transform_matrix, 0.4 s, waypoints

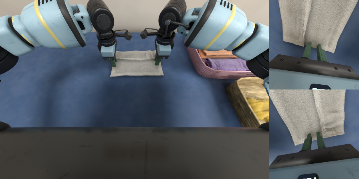R 578 -118 29, 8 1 -100, 100 0 8, 18. L 568 108 29, 7 0 -100, -100 0 -7, 20. Base. Head 0 61. Camera 214 0 373, 48 0 -88, 0 -100 0
right matrix: -0.004 0.997 0.077 0.578 1.000 0.003 0.010 -0.118 0.009 0.077 -0.997 0.029; gripper: 0.018
left matrix: 0.004 -0.997 0.073 0.568 -1.000 -0.004 -0.001 0.108 0.002 -0.073 -0.997 0.029; gripper: 0.020
base: 0.000 0.000 0.000
head: 0.001 1.066

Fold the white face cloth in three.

right matrix: -0.003 0.998 0.059 0.562 1.000 0.003 0.009 -0.120 0.009 0.059 -0.998 0.041; gripper: 0.030
left matrix: 0.004 -0.998 0.056 0.553 -1.000 -0.005 -0.001 0.108 0.002 -0.056 -0.998 0.041; gripper: 0.030
